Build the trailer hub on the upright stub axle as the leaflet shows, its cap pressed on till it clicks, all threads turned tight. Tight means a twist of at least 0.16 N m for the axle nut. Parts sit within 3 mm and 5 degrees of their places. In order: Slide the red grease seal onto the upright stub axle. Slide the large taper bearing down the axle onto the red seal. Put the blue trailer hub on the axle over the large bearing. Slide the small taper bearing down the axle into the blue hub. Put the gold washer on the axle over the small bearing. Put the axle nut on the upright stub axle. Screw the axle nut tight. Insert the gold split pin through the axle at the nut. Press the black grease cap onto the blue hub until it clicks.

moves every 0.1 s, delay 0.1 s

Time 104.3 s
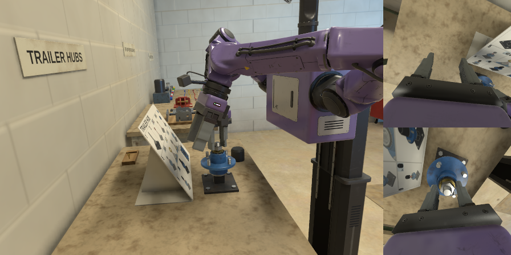C515 R516582469499600500573500569043e532490543 L496557408458590492480500598063e588505365

R500500500500427500500
R500500500500427500500
R500500501500427500500
R500500501500427500500
R500500501500427500500e495506504
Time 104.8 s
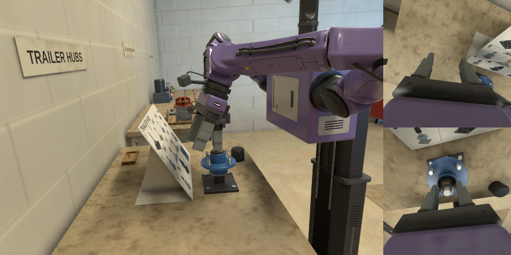C515 R516582469499600499477500597043e528494546 L496557408458590492480500598063e588505365

R500500500500427500500
R501500500500427500500
R501500500500427500500
R500500500500427500500
R500500500500427500500
